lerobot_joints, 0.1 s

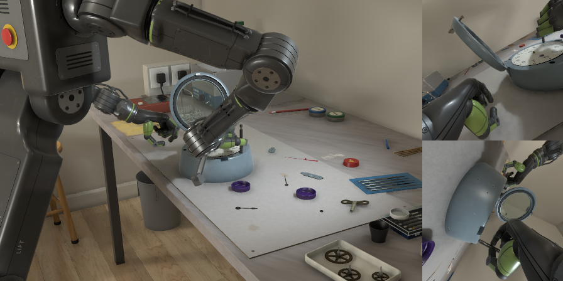R joints 56 58 -121 114 -60 -63 49, 436 -238 98, 90 -35 -28, 37 93 1, 0, tips 17 35 106, 19 52 108, 7 45 63, -10 43 56, -22 42 51. L joints 49 40 -96 98 -13 -25 92, 449 45 25, 16 -34 -93, -83 47 -31, 3, tips 17 -34 107, 18 -60 107, 6 -43 74, -10 -40 66, -21 -39 59. Torso joints 472. Base. Camera -638 -989 554, 74 59 -33, 61 -79 -4
{"right_j1.pos": 55.7, "right_j2.pos": 58.1, "right_j3.pos": -121.1, "right_j4.pos": 114.2, "right_j5.pos": -59.6, "right_j6.pos": -63.5, "right_j7.pos": 49.1, "right_grip.pos": 0, "right_thumb_x.pos": 17.1, "right_thumb_y.pos": 35.3, "right_thumb_z.pos": 106.5, "right_index_x.pos": 19.0, "right_index_y.pos": 52.1, "right_index_z.pos": 107.8, "right_middle_x.pos": 6.6, "right_middle_y.pos": 44.6, "right_middle_z.pos": 62.6, "right_ring_x.pos": -9.9, "right_ring_y.pos": 42.9, "right_ring_z.pos": 55.6, "right_little_x.pos": -21.8, "right_little_y.pos": 42.1, "right_little_z.pos": 51.0, "left_j1.pos": 49.2, "left_j2.pos": 40.3, "left_j3.pos": -96.5, "left_j4.pos": 98.3, "left_j5.pos": -13.3, "left_j6.pos": -25.1, "left_j7.pos": 92.5, "left_grip.pos": 3, "left_thumb_x.pos": 17.4, "left_thumb_y.pos": -33.9, "left_thumb_z.pos": 106.6, "left_index_x.pos": 18.3, "left_index_y.pos": -59.7, "left_index_z.pos": 107.4, "left_middle_x.pos": 6.1, "left_middle_y.pos": -43.4, "left_middle_z.pos": 74.2, "left_ring_x.pos": -10.0, "left_ring_y.pos": -40.2, "left_ring_z.pos": 66.2, "left_little_x.pos": -21.4, "left_little_y.pos": -39.3, "left_little_z.pos": 59.4, "t1.pos": 471.6, "forward.pos": 0.0, "left.pos": 0.0, "turn_left.pos": 0.0}

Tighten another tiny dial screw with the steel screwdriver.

{"right_j1.pos": 56.1, "right_j2.pos": 58.1, "right_j3.pos": -121.1, "right_j4.pos": 115.2, "right_j5.pos": -57.8, "right_j6.pos": -63.6, "right_j7.pos": 45.9, "right_grip.pos": 0, "right_thumb_x.pos": 17.7, "right_thumb_y.pos": 40.2, "right_thumb_z.pos": 104.9, "right_index_x.pos": 20.1, "right_index_y.pos": 45.8, "right_index_z.pos": 102.9, "right_middle_x.pos": 6.6, "right_middle_y.pos": 44.6, "right_middle_z.pos": 62.6, "right_ring_x.pos": -10.1, "right_ring_y.pos": 42.3, "right_ring_z.pos": 56.0, "right_little_x.pos": -21.1, "right_little_y.pos": 41.2, "right_little_z.pos": 51.7, "left_j1.pos": 49.1, "left_j2.pos": 40.3, "left_j3.pos": -96.5, "left_j4.pos": 98.4, "left_j5.pos": -13.3, "left_j6.pos": -25.1, "left_j7.pos": 92.5, "left_grip.pos": 3, "left_thumb_x.pos": 17.3, "left_thumb_y.pos": -33.7, "left_thumb_z.pos": 106.7, "left_index_x.pos": 18.2, "left_index_y.pos": -59.8, "left_index_z.pos": 107.5, "left_middle_x.pos": 6.0, "left_middle_y.pos": -43.3, "left_middle_z.pos": 73.4, "left_ring_x.pos": -10.0, "left_ring_y.pos": -40.2, "left_ring_z.pos": 66.2, "left_little_x.pos": -21.1, "left_little_y.pos": -39.3, "left_little_z.pos": 59.5, "t1.pos": 471.7, "forward.pos": 0.1, "left.pos": 0.0, "turn_left.pos": 0.0}
